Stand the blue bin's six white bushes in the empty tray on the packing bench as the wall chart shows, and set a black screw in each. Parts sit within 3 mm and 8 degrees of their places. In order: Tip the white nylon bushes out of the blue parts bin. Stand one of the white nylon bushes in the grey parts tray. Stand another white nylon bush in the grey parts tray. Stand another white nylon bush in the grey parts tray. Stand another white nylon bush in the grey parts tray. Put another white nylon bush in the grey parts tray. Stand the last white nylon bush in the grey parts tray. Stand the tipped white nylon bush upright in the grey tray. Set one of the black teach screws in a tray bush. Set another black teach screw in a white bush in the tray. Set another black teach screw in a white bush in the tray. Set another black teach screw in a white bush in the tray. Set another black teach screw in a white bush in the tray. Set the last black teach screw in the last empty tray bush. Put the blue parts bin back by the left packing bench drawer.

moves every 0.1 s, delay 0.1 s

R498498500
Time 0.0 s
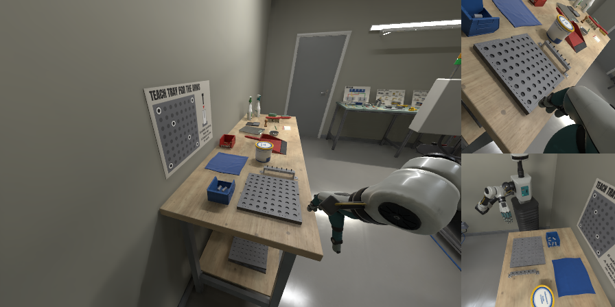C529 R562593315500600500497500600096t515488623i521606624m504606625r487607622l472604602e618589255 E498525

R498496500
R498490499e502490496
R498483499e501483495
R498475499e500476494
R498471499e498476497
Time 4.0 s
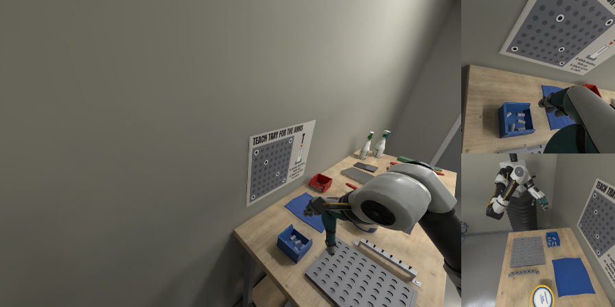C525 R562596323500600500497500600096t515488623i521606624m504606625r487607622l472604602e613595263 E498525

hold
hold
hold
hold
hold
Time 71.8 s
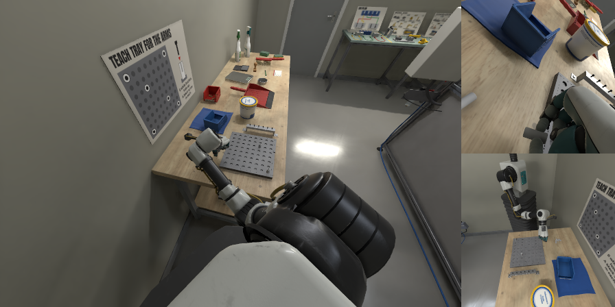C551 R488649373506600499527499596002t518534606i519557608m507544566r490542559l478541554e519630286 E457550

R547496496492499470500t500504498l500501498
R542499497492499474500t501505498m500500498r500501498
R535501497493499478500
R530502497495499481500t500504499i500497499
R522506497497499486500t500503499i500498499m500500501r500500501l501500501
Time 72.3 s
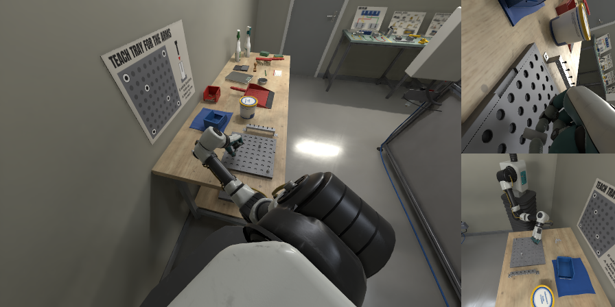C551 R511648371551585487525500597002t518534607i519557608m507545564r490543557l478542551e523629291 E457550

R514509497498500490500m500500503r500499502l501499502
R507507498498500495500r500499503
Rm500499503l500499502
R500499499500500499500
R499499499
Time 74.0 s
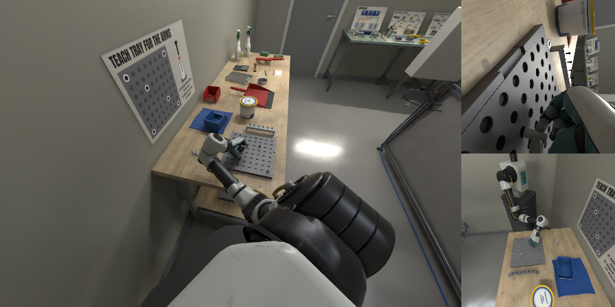C551 R516653371560578485525500597001t518534607i518557608m507544568r490542560l478540554e525629290 E457550

R498501499499500491500
R497500499499500489500
R495500500499500488500
R495500500
R496500500500500496500
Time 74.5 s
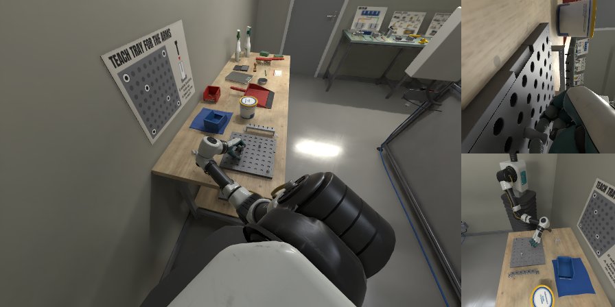C551 R516654371573567483525497597001t518534607i518557608m507544568r490542560l478540554e518629290 E457550

R498499499
hold
hold
Rt501502499i500498499
Rt500501500i500499500
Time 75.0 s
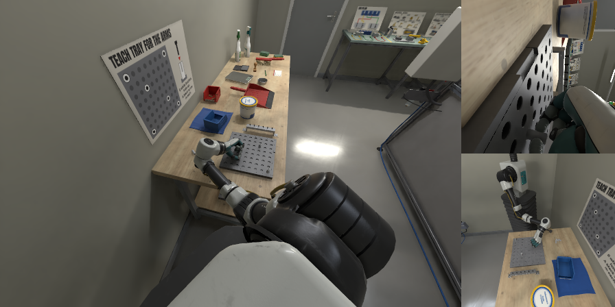C551 R515654372574566484525497597001t518534607i518557608m507544568r490542560l478540554e517628290 E457550

Rt500499500i500501500
Rt500497500i500503500
Rt500495500i499505500
Rt500493501i499508499m500500503r500500502l500500502
Rt500497500i499506500m500500505r500499504l501498503
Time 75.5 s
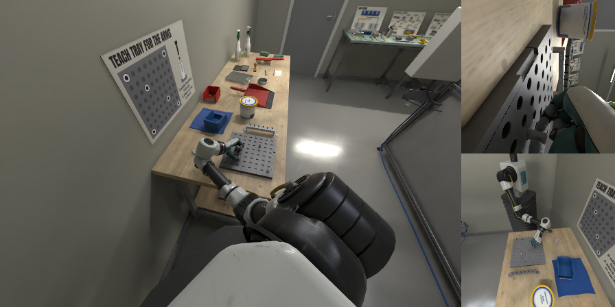C551 R515654372574566484525497597008t518530607i518561608m507544568r490542560l478540554e518628290 E457550

Ri500503500m499500505r500499505
Rr500499503l501499503
Rm500500502r500500502
Rt500501500
Rm500500501r500500501
Rl500500501
hold
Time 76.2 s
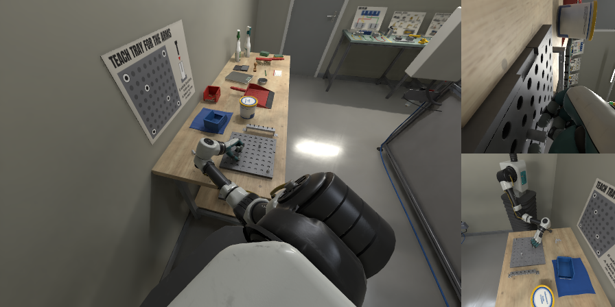C551 R515654372574566484525497597011t518528607i518566608m506543574r490540566l479539559e518629290 E457550

R499497499
R499491499
R497483499501501502500
R489480501503504505500
R479482503505507508500
R467489505507510511500
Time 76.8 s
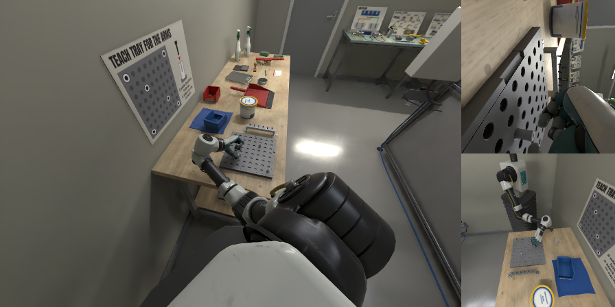C551 R511648372569570483529495596011t518528607i518566608m506543574r490540566l479539560e514627292 E457550

R458495505509513514500
R450500507511515517500
R444502507512516518500
R441503508513517519500
R440503507513518520500
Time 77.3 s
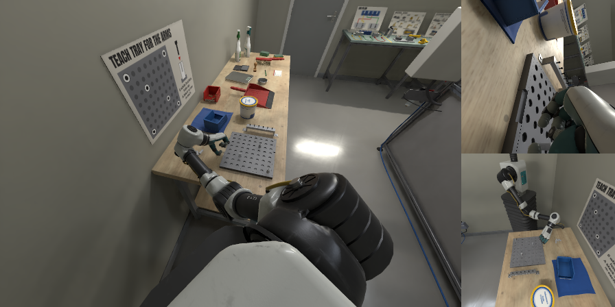C551 R486649376543589483553490584011t518528607i518566608m506543574r490540566l479539560e497618298 E457550

R443502507512517520500
R448502506511515518500
R454502505510513516500
R459502504510512514500
R465503503508511513500
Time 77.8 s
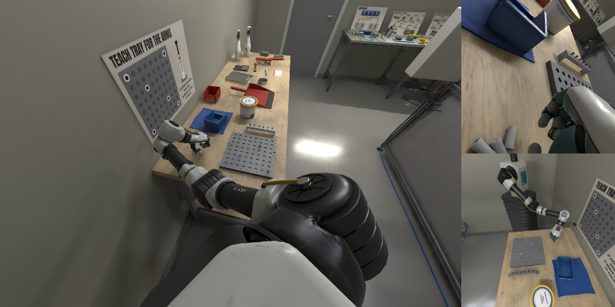C551 R461652380513599493575495566011t518528607i518566608m506543574r490540566l479539560e484607302 E457550

R471504503507509511500
R479508501505507508500
R487510500504504505500
R494507499502502503500
R499502499
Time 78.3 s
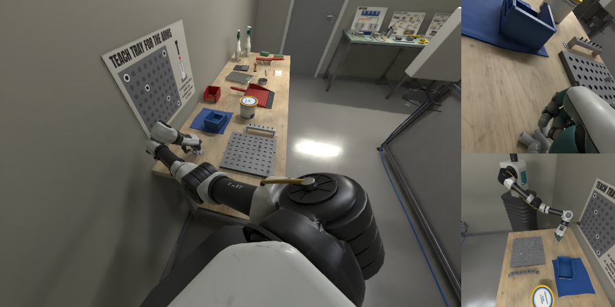C551 R451656381501600500582499558011t518528607i518566608m506543574r490540566l479539560e479602303 E457550

R500499499
hold
hold
R500504498
R501510498
R501513498
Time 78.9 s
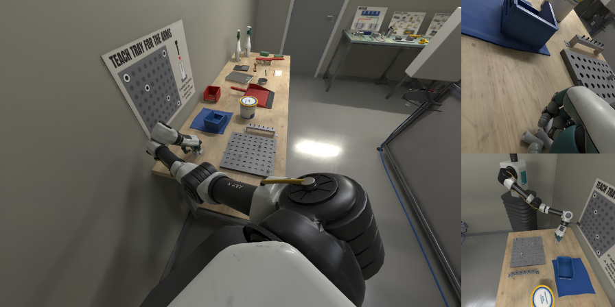C551 R451657381500600500582500558011t518528607i518566608m506543574r490540566l479539560e479602303 E457550

R501510499
R500506499
R500503499
hold
hold
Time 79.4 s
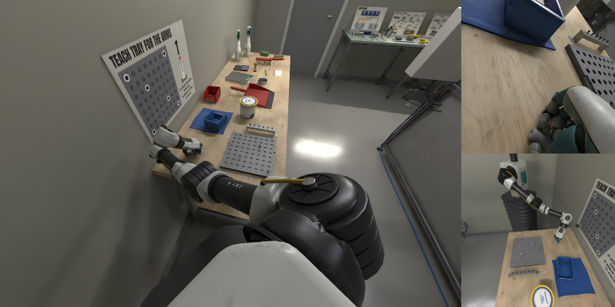C551 R451662381500600500582500558011t518528607i518565608m506543574r490540566l479539560e479601303 E457550

Rt500505499i500495500
hold
Rt500504500i500495500
Rt500502500i501495500
hold
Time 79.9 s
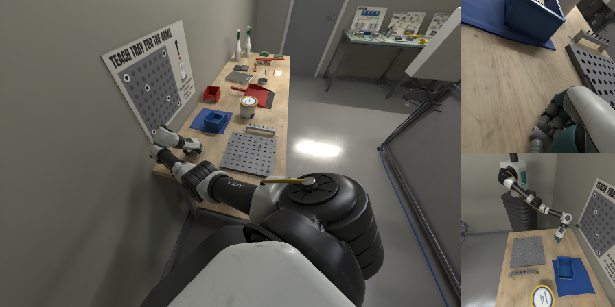C551 R451662381500600500582500558004t518533606i518561607m506543574r490540566l479539560e479601304 E457550

Rt500502500i501496500
Rt500499500i500499500
Rt500501499i500498499m500500498r500500498l500501498
Rt500503498i500497498m500500497r500500497l501500497
Rm500500497l501500497
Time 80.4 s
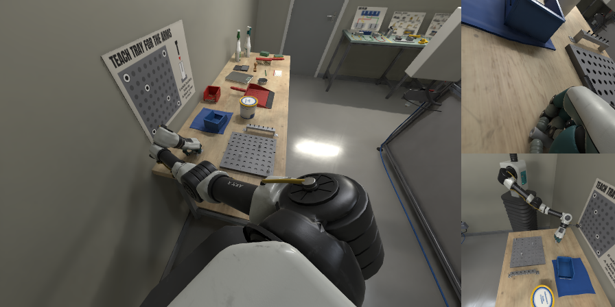C551 R451662381500600500582500558002t518533606i519558607m506543572r490540564l479539558e479601304 E457550

Rt501504498i501496499m500500497r500500497l501501497
Rm500500497r500500497l501500497
Rm500500497l500500498
Ri500496499m500500497r500500497l500500498
Rt500504499m500500497l500500498
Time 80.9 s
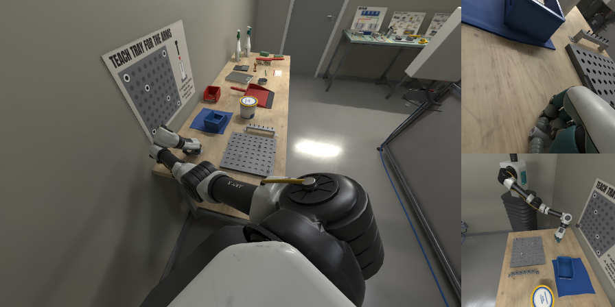C551 R451662381500600500582500558001t518534605i519558607m506543568r490540560l479539554e479601304 E457550

R500497498
R501493498500499500500m500500497r500501498l500501498
R503488498500497500500
R508484498500493501500
R518484497499489501500i501495498m500501499r499501499l500501499
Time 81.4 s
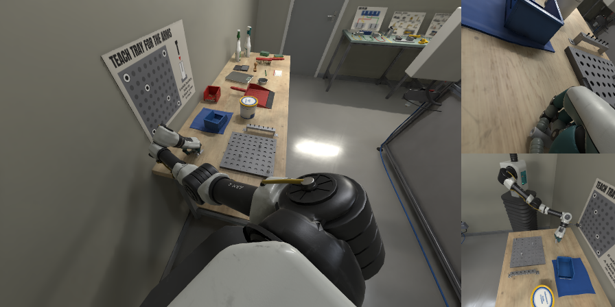C551 R452659381500600500579500561001t518534606i518558608m506543564r491541557l479540552e481605301 E457550

R528486495499485501500
R536489494499482501500
R539494492500480500500m500501499r500501499l500501500
R539501493501479500500
R533507493501480499500
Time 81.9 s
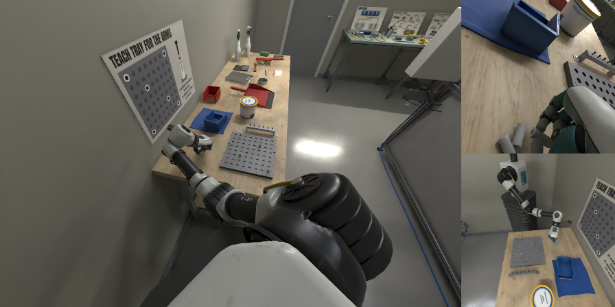C551 R468656379499600499558502582002t518534606i519557608m506545563r490542556l478542551e498622293 E457550

R526511495501483499500
R517512496501488499500
R509513497501493500500
R503509498501497500500
R500505499
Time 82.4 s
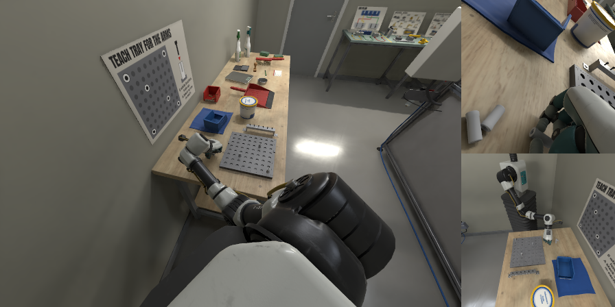C551 R476662377500600500541500591002t518534606i519557608m506545562r490543556l478542551e509627288 E457550

R499500499
hold
hold
Rt500502499i500498499
Rt500500499i500499500
Rt500498500i500502500
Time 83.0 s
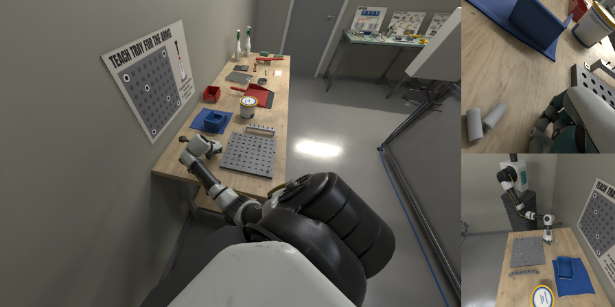C551 R476662378500600500541500591002t518534606i518557608m506545562r490543556l478542551e509627288 E457550

Rt500495501i500504500
Rt500493501i499508500m500499503r500499502l500499501
Rt500493501i499509500m500499506r500499504l500500503
Ri499508500l500499503
Rt500497500i499505500m500500506r500499506l501498506
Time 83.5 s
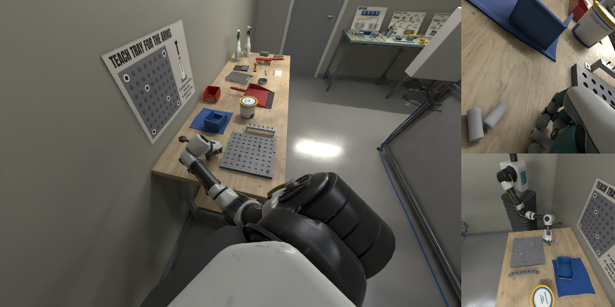C551 R476662377500600500541500591013t518527606i518565607m506544567r490542559l478541553e509627288 E457550

Rt499499500m500499507r500499507l501498506
Rt500502499i500497500m500499505r500499505
Rt500506499i501494499m500500499r500500499l500500499
Rm500500497l501500497
Rm500500497r500500497
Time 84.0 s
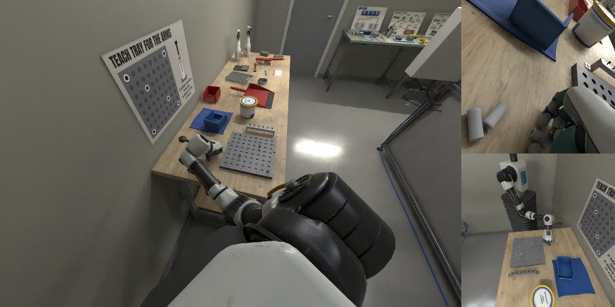C551 R476662377500600500541500591008t517530605i518564606m506543571r490541563l479539557e509627288 E457550

Ri500498500m500500497r500500497l501501498
R500495499500500499500t500501500m500500497l500500498
R499489499499500497500m500500497r500500497l500500498
R498486500497500492500t500496501i499504501m500500506r500500502l500500502
R498487500494500487500t500496501l500499503
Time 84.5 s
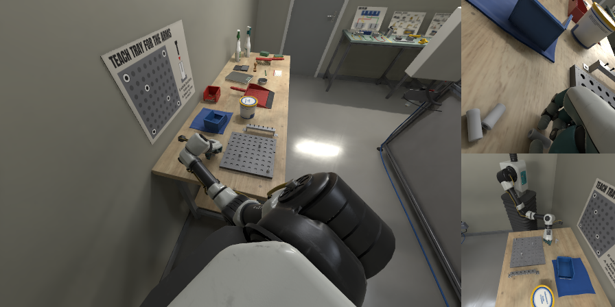C551 R476660377504600498541500591006t517531606i518562607m506543568r490540560l479540555e507626289 E457550

R498489500492500483500r500500503
R498489500491500481500r500500502l500500502
R498489499491500480500r500500502l500500502
R499490499492500481500r500500502
R500491499492500481500r500500502
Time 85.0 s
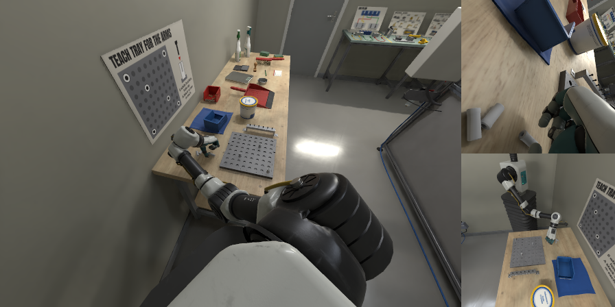C551 R476655377534593485541500591011t518528606i517566607m506543574r490540565l479539559e495618296 E457550

R501492498492500482500l500500501
R501496498492500483500
R501503498494500487500
R500506498496500491500
hold
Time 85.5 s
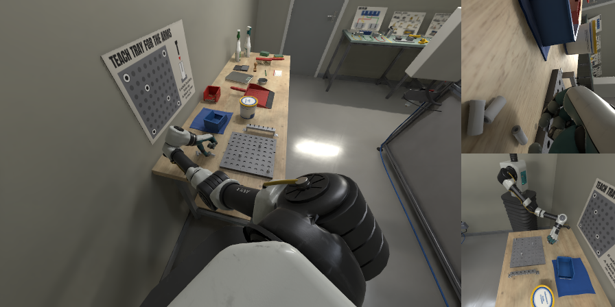C551 R478655377555579475541500591011t518528606i517566607m506543574r490540566l478539560e488610302 E457550

R500500499
hold
hold
hold
hold
R499505498500499500500
